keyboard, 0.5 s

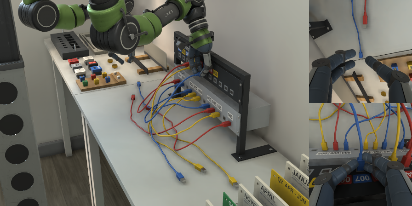R 137 521 1311, 2 99 16, -48 -13 87, 7, tips 0 -12 144, 12 11 147, -12 12 147. L -134 581 1612, 30 95 7, -95 29 12, 18, tips 0 18 145, 12 -17 146, -12 -17 146. Base. Camera 1527, -1 43 90, 100 3 0

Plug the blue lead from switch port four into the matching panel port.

R> a3 s1 x7 thumb 0 -2 1 index 0 1 0 middle 0 1 0 L> d1
